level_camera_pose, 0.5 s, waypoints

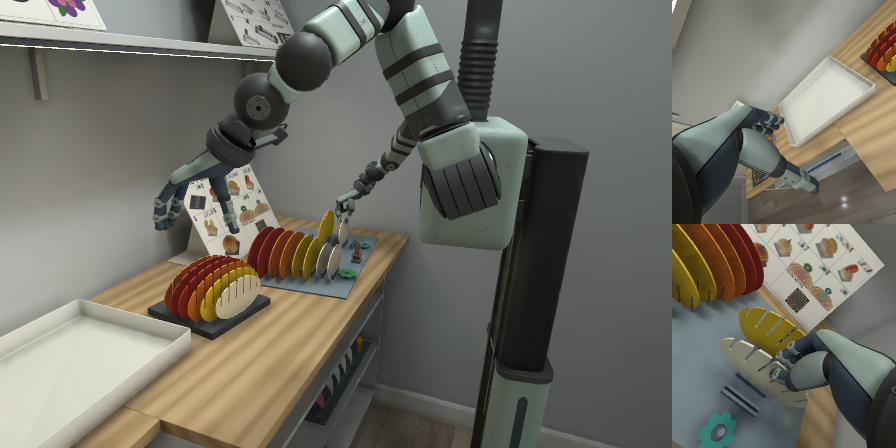R 52 507 1584, -1 98 -19, -97 4 25, 0, tips 12 34 104, 19 44 105, 5 45 104, -9 35 49. L -184 222 647, 0 100 0, 98 0 -18, 81, tips 13 10 103, 18 -89 104, 3 -89 105, -11 -90 102. Base. Camera 607, 1 31 95, 100 -4 0
R513627646499598481403504525000t500500500i500500500m500500500r500500500 L454555412500600500598500482081t500500500i500500500m500500500r500500500 B500500500

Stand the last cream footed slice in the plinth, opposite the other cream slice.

R513623646t501511496i498493497m500495498r500501498
